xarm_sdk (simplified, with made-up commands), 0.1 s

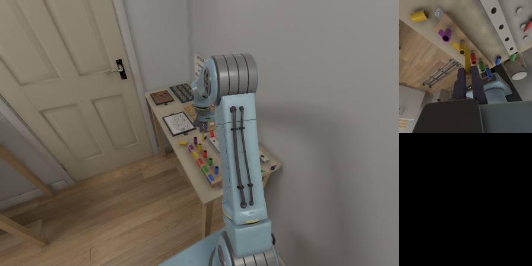R 539 -131 158, -12 7 -99, -50 -87 0, 10. Camera 15 147 664, 67 -34 -66, -45 -89 0
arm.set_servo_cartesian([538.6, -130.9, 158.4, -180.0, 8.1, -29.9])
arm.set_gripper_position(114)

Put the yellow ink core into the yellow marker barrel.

arm.set_servo_cartesian([537.4, -120.4, 154.4, -179.0, 9.1, -29.7])
arm.set_gripper_position(83)
